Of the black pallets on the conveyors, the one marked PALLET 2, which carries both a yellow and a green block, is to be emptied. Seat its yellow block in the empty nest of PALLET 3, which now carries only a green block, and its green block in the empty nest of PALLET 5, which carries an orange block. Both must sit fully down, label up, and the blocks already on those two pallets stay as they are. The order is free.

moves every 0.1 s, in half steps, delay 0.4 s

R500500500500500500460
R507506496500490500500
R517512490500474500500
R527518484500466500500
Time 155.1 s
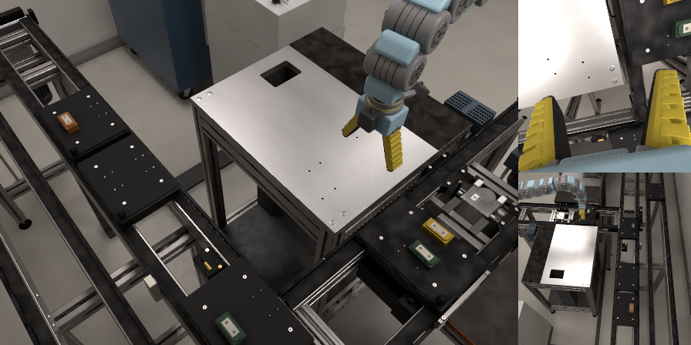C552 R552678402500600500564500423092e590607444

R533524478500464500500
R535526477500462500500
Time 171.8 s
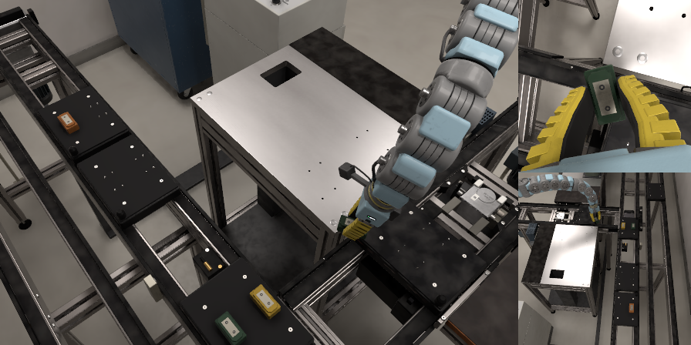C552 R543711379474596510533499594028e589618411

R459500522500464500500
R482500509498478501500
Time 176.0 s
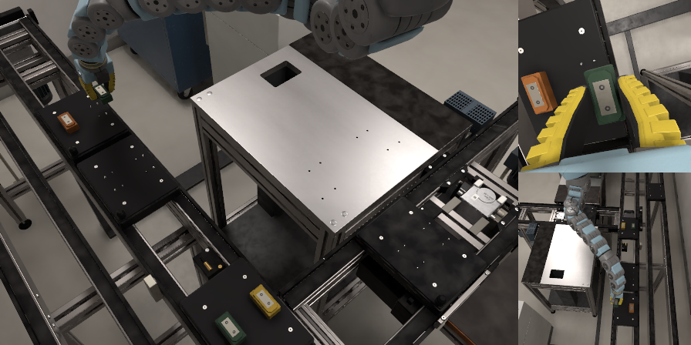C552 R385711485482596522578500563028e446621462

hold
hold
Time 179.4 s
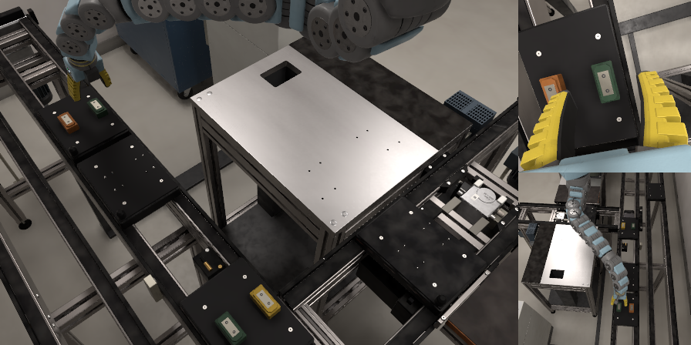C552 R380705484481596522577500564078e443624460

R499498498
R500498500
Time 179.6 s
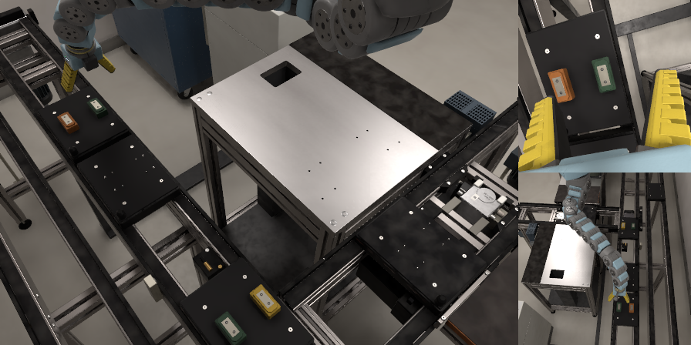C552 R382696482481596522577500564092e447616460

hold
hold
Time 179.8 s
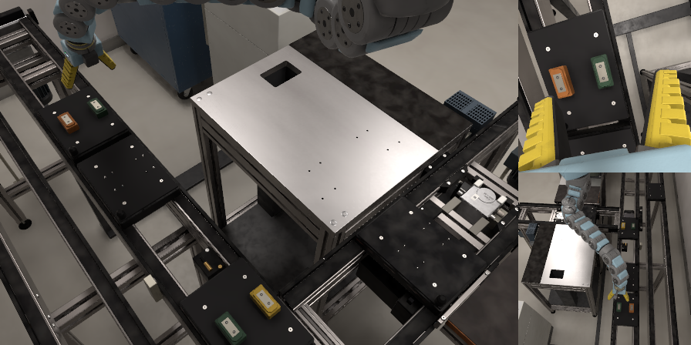C552 R383695482482596522577500564092e449614461

hold
hold
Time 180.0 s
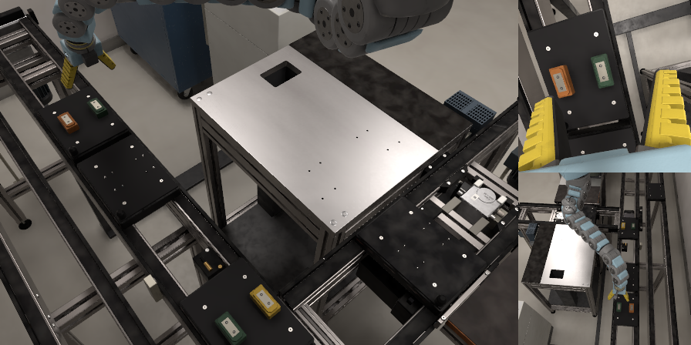C552 R383695482482596521577500564092e448614461

hold
hold
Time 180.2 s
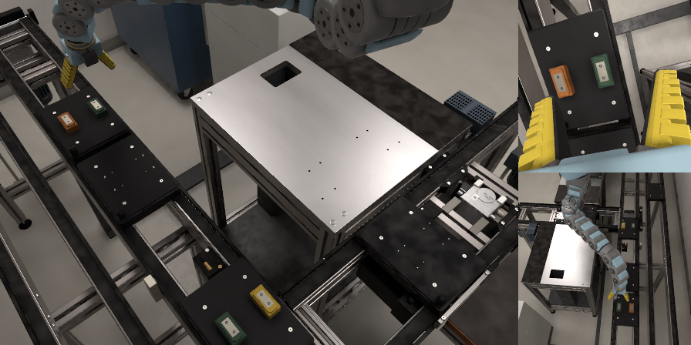C552 R383694482482596521577500564092e448614461

hold
hold
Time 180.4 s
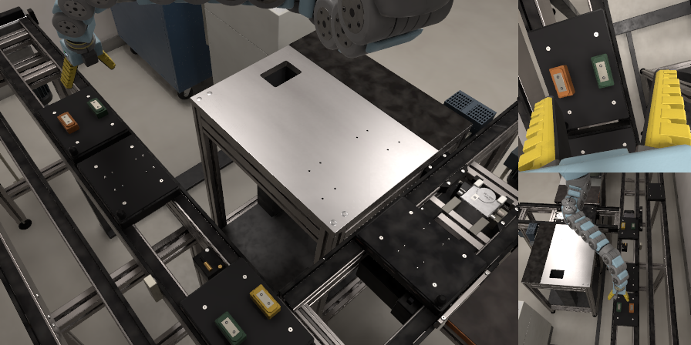C552 R383694482482596521577500564092e448614461

hold
hold
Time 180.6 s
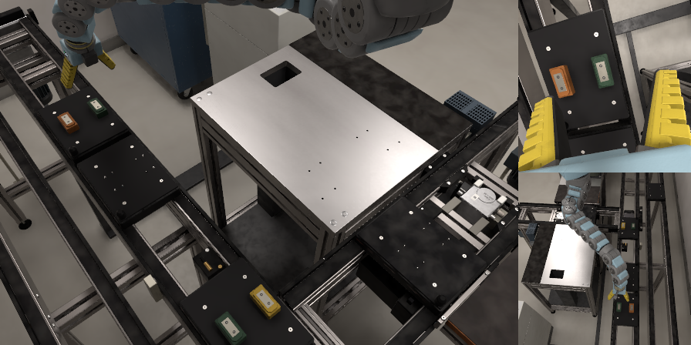C552 R383694482482596521577500564092e448614461

hold
hold
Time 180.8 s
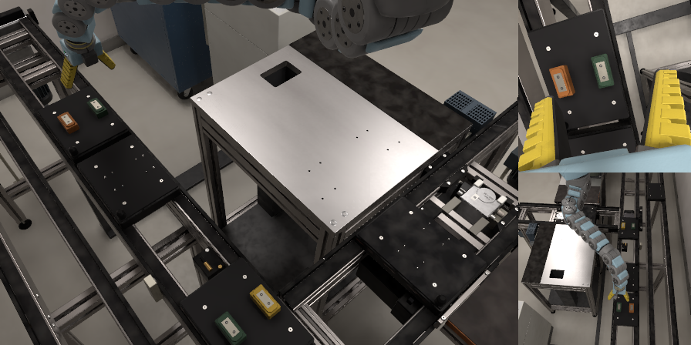C552 R383694482482596521577500564092e448614461

done
